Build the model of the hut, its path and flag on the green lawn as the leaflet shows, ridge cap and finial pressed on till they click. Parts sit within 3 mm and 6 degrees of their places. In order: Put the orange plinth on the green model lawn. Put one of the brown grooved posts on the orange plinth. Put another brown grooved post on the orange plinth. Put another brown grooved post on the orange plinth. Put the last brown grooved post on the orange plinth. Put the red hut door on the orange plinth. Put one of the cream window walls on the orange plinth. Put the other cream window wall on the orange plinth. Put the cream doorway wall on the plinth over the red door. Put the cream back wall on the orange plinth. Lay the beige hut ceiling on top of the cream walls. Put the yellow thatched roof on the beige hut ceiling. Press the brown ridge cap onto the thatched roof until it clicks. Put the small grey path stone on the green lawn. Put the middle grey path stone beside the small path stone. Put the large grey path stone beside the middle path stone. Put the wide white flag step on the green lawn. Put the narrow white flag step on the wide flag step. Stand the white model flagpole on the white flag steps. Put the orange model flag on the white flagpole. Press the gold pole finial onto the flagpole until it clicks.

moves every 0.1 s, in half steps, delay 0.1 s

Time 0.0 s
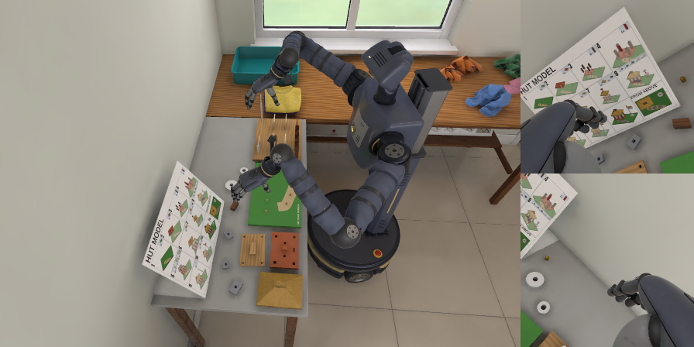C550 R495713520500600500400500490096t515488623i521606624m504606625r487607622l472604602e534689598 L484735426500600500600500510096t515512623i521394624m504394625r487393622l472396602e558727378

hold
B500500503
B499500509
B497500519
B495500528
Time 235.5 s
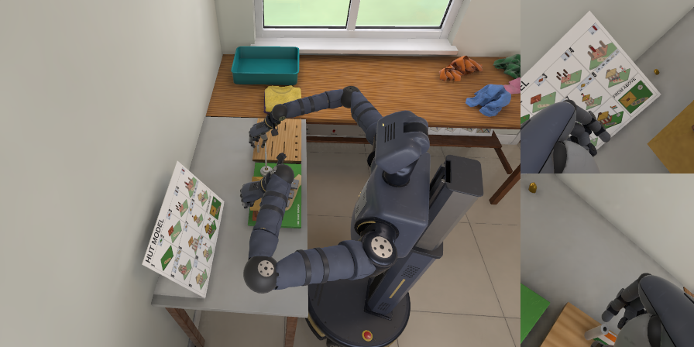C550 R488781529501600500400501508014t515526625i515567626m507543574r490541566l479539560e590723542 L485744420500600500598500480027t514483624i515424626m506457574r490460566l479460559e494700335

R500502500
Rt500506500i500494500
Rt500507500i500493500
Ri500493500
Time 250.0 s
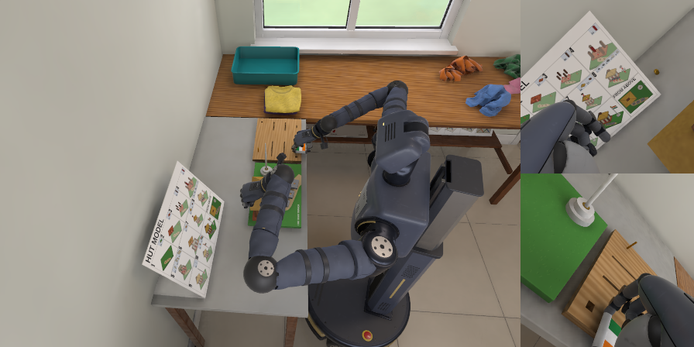C550 R539788524499599515400498507026t515519624i515575625m506545563r490542556l478542551e637717540 L486744420500600500598500480027t514483624i515424626m506457574r490460566l479460559e494700335

Rt500497500i500504500
Rt500496500i500505500
Rt500495500i500508500m500499505r500500503l500499503
Ri501508500m500498507r500499504
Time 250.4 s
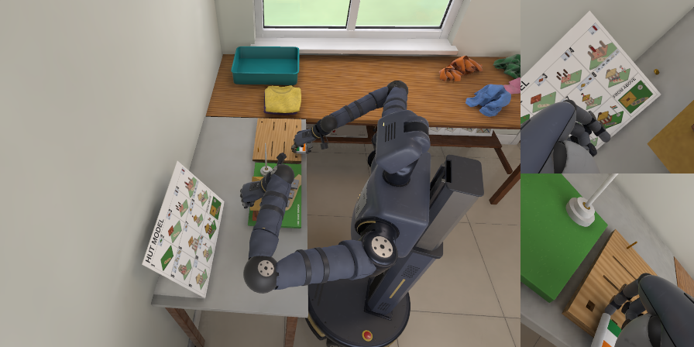C550 R539788524499599515400498507031t515516624i515577625m506545563r490542556l478542551e637717540 L486744420500600500598500480027t514483624i515424626m506457574r490460566l479460559e494700335

Ri501507500m500499508r500499508l501498506
Rm500500506l501499503
R500500500m500501504
R500490500r500500502l500500502
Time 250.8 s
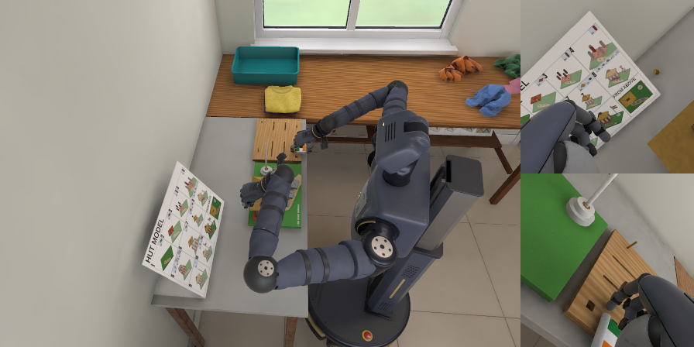C550 R539788524499599515400498507036t515513624i515584625m506543572r490540564l479540556e637717540 L486744420500600500598500480027t514483624i515424626m506457574r490460566l479460559e494700335

R500478500i500501501
R500474500i500497501m500500501
R499476499i500496500l500500502
hold
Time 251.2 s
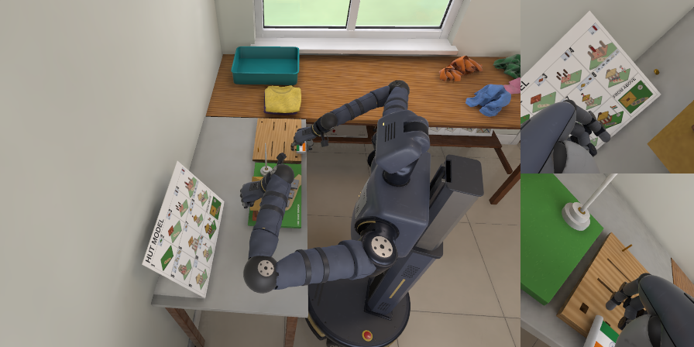C550 R539784524499599515400498507036t515512624i515583626m506544574r490540566l478539558e638716540 L486744420500600500598500480027t514483624i515424626m506457574r490460566l479460559e494700335

R500496500
hold
hold
R506476503503494500500
R514452506506488500500t500495500i500505500e530496490
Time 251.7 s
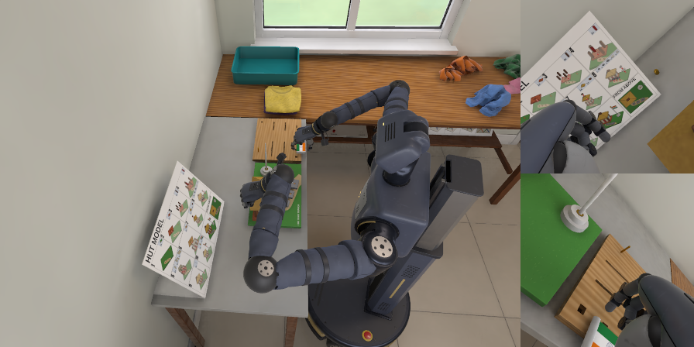C550 R539783524499599515400498507035t515512624i515581625m506544574r490540566l478539559e638716539 L486744420500600500598500480027t514483624i515424626m506457574r490460566l479460559e494700335

R524434507510480502500t500487500i500513500
R534424509513470502500t500483500i500517500
R537430506513466502500
R534442503513466504500
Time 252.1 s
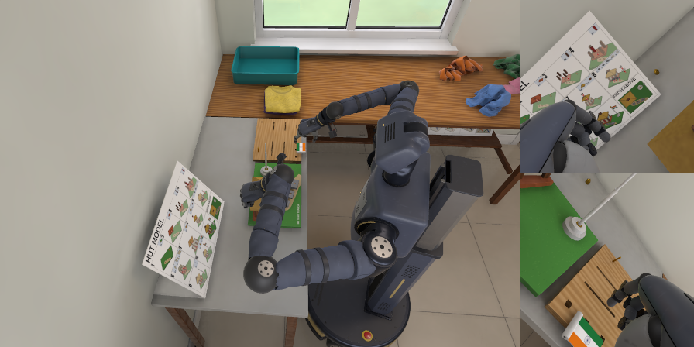C550 R545768527495597523401497488057t515498625i515597625m506544574r490540566l478539559e651713533 L486744420500600500598500480027t514483624i515424626m506457574r490460566l479460559e494700335

R530456502513466504500
R528468500513466504500e543498472
R525478500511464506500e536500474
R523486500513464507500e531500475
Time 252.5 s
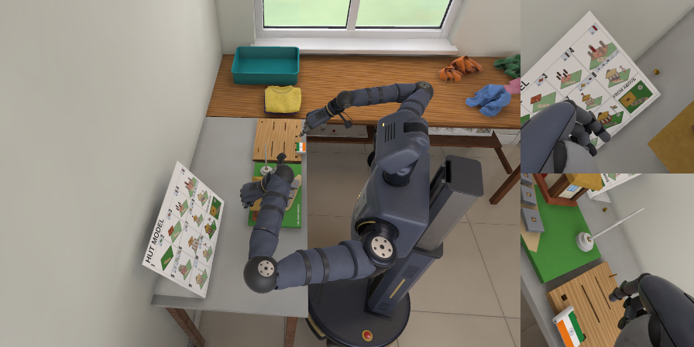C550 R551759527486595529406496466062t515494624i515600625m506544574r490540566l478539559e659712528 L485744420500600500598500480027t514483624i515424626m506457574r490460566l479460559e494700335

R518496499513466507500e527506479
R516502499511466509500
R511508500511466509500
R506514503510464510500
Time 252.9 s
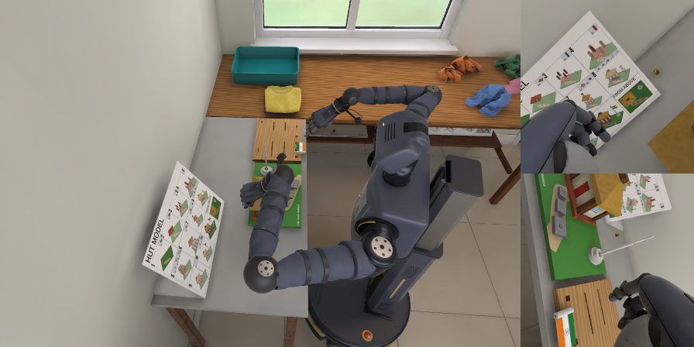C550 R554757527472590532419495442062t515494624i515600625m506544574r490540566l478539559e665712523 L486744420500600500598500480027t514483624i515424626m506457574r490460566l479460559e494700335

R501522504508464511500
R497526506508466511500
R491532506508466511500
R489536508508464511500
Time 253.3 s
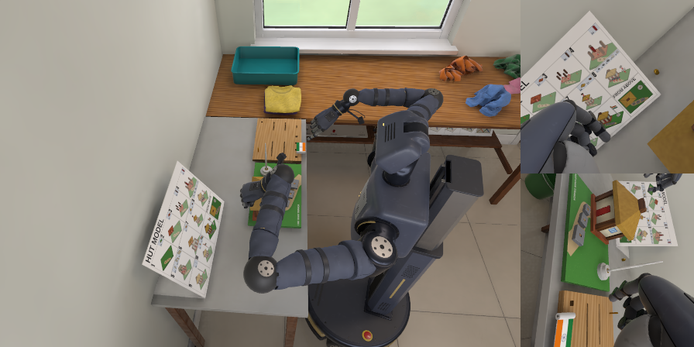C550 R554762528454585528440494420062t515494624i515600625m506544574r490540566l478539559e665717523 L486744420500600500598500480027t514483624i515424626m506457574r490460566l479460559e494700335

R486540511507464513500
R483544511505466514500
R480546514505466514500
R479548515504466513500
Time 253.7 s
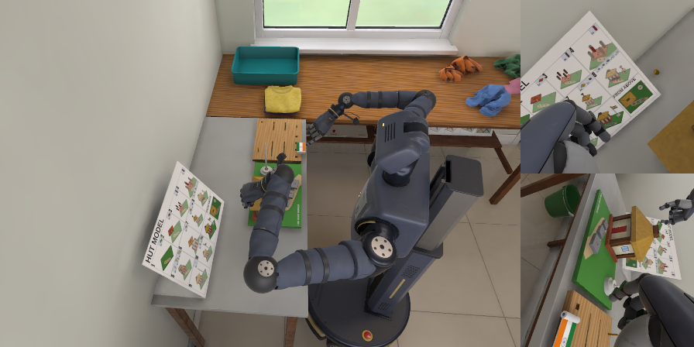C550 R551770529442579519461493408062t515494624i515600625m506544574r490540566l478539559e661720527 L486744420500600500598500480027t514483624i515424626m506457574r490460566l479460559e494700335

R479550515504466513500
R480548514503470511500
R487538510501478510500
R493528504500488506500
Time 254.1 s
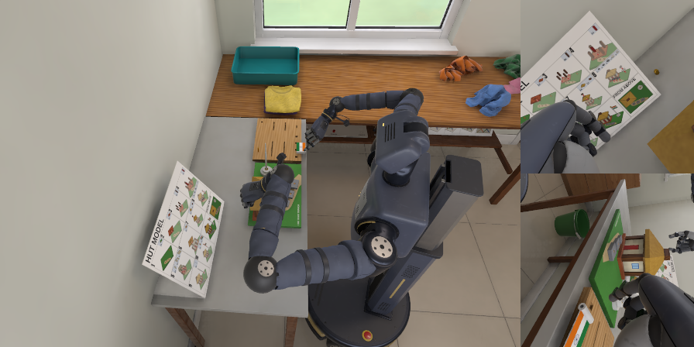C550 R545782532431572503488492401062t515494624i515600625m506544574r490540566l478539559e649722535 L485744420500600500598500480027t514483624i515424626m506457574r490460566l479460559e494700335

R497514503501496501500
R500504500
hold
R500500500500500500500
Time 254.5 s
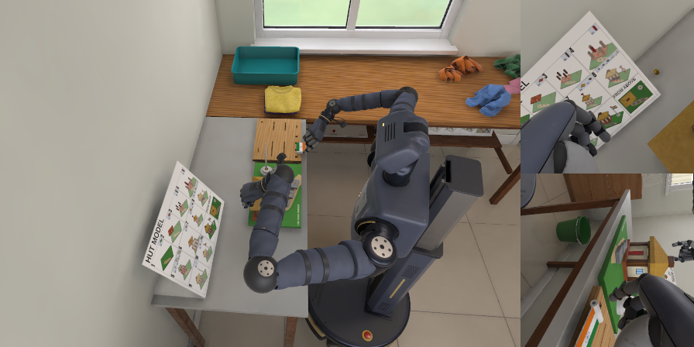C550 R544784533429571501491493401062t515494624i515600625m506544574r490540566l478539559e647722535 L486744420500600500598500480027t514483624i515424626m506457574r490460566l479460559e494700335

hold
R500500500
R500508500
R500516500499498499500
R500520500
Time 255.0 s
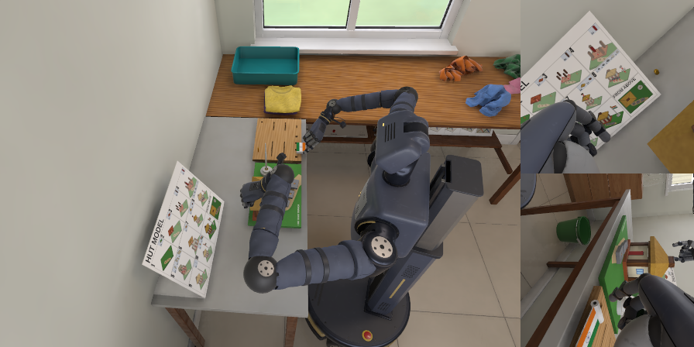C550 R544785533429571501491493401062t515494624i515600625m506544574r490540566l478539559e647722536 L486744420500600500598500480027t514483624i515424626m506457574r490460566l479460559e494700335

R500518500
R503516500
R501512499
hold
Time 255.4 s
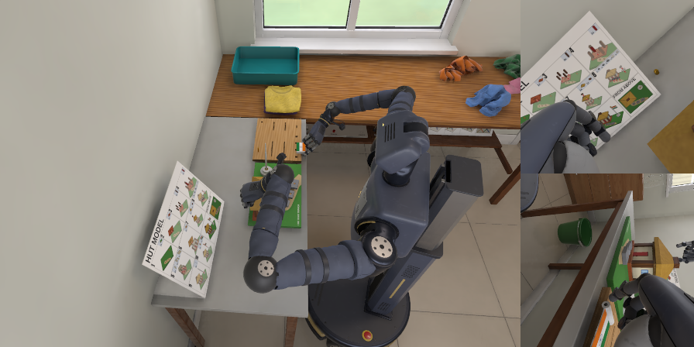C550 R545789533430571500492492401062t515494624i515600625m506544574r490540566l478539559e645721537 L485744420500600500598500480027t514483624i515424626m506457574r490460566l479460559e494700335

hold
Rt500504500i500495500
Rt500505500i500494500
Rt500505500i500495500
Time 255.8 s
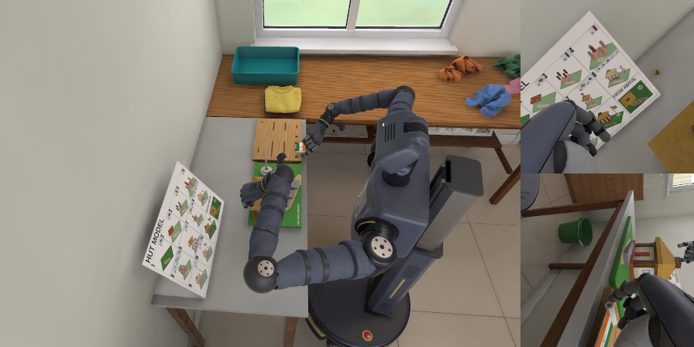C550 R545790532430571500492492401058t515497624i515596625m506544574r490540566l478539559e645721537 L486744420500600500598500480027t514483624i515424626m506457574r490460566l479460559e494700335

R500500500t500505500i500495500
Rt500505500i500494500
Rt500505500
Rt500503500i500497500
Rt500508501i500493501m500500498r500500499l501500499
Rt500512501i500488501m500500497r500500497l501500497
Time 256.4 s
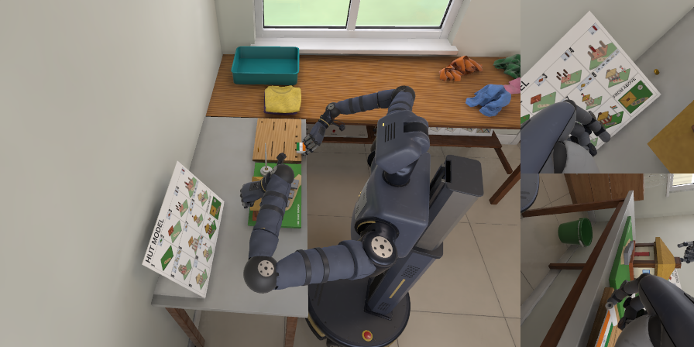C550 R545790533430571500492492401051t515502624i515591625m506544574r490540566l478539559e645721537 L486744420500600500598500480027t514483624i515424626m506457574r490460566l479460559e494700335

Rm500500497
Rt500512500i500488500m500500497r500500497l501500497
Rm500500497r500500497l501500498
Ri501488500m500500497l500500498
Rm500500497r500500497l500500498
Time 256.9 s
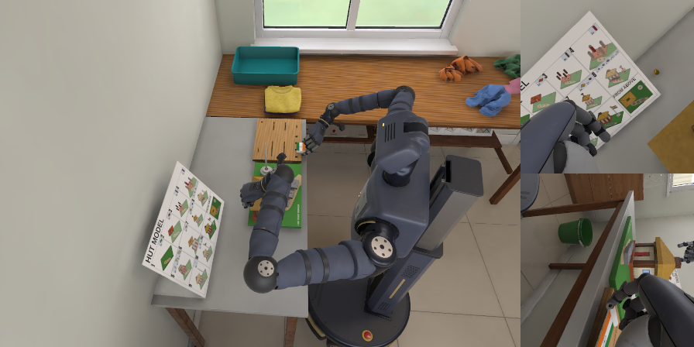C550 R545790532430571500492492401049t515502624i515589625m506544569r490540561l479540555e645721537 L486744420500600500598500480027t514483624i515424626m506457574r490460566l479460559e494700335

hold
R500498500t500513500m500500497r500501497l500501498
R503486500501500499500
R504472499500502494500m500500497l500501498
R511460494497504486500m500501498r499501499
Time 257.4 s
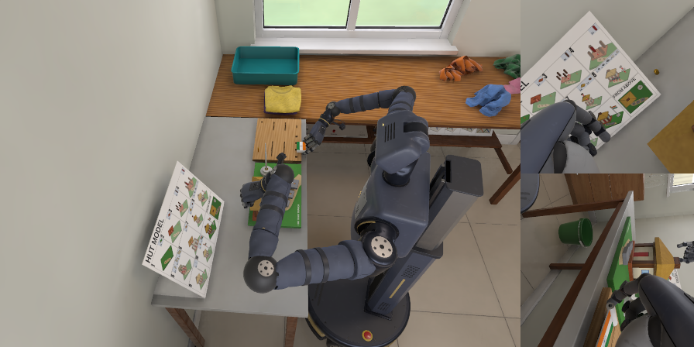C550 R545787533431572500491492401049t515503624i515589625m506544565r491541557l479541552e646721536 L485744420500600500598500480027t514483624i515424626m506457574r490460566l479460559e494700335

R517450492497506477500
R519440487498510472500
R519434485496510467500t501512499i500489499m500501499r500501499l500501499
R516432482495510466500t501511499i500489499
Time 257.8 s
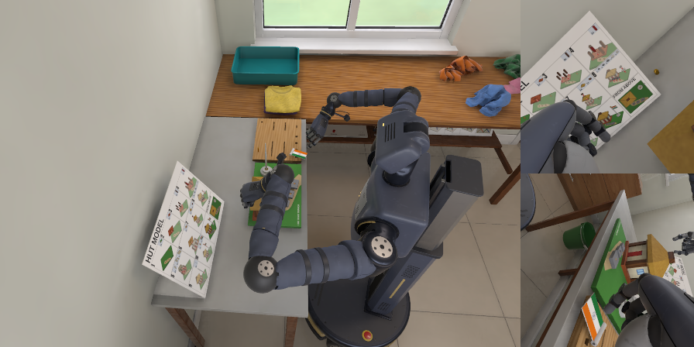C550 R550775530447585502484493402030t515516624i516576625m506545563r490542557l478541551e650720534 L486744420500600500598500480027t514483624i515424626m506457574r490460566l479460559e494700335

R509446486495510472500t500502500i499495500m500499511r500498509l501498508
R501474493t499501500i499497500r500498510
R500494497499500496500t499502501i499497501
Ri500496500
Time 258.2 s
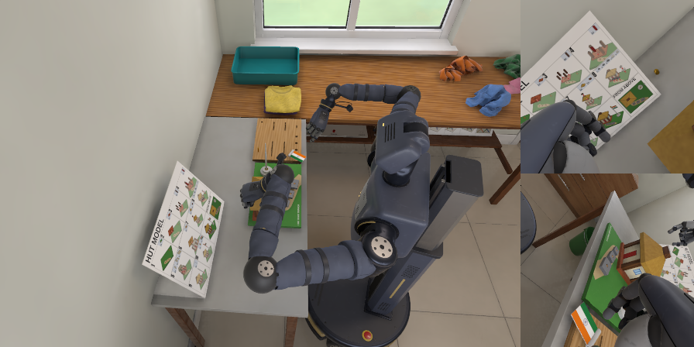C550 R551768528459591502479493403021t515521624i515570625m506544573r490540565l479539558e649720535 L485744420500600500598500480027t514483624i515424626m506457574r490460566l479460559e494700335

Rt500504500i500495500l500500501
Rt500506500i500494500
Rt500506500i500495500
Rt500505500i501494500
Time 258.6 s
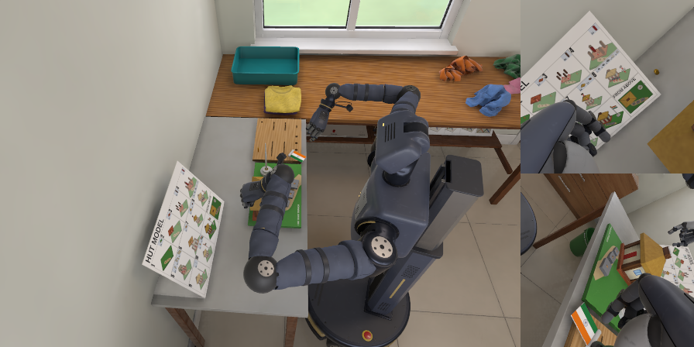C550 R551768528459591502479493403012t515527625i515564626m506544574r490540566l479539560e649720535 L486744420500600500598500480027t514483624i515424626m506457574r490460566l479460559e494700335

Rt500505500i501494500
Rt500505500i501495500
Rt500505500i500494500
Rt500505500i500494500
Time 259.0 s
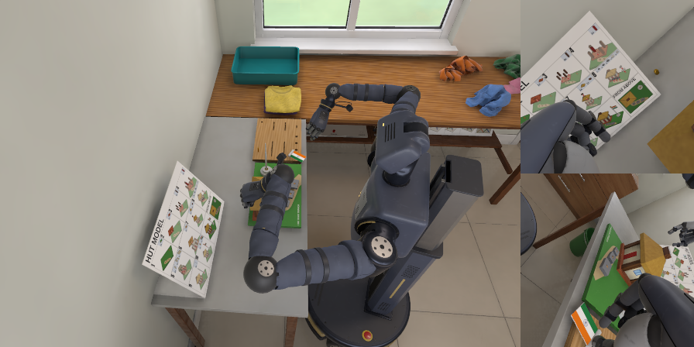C550 R551768528459591502479493403003t515533625i516557626m506544574r490540566l479539560e649720535 L486744420500600500598500480027t514483624i515424626m506457574r490460566l479460559e494700335

Rt500505500i501494500
R497500500t500497500i500504500
R489504497500502494500t500487500i499518500
R479510496499506487500t500479500i498526500
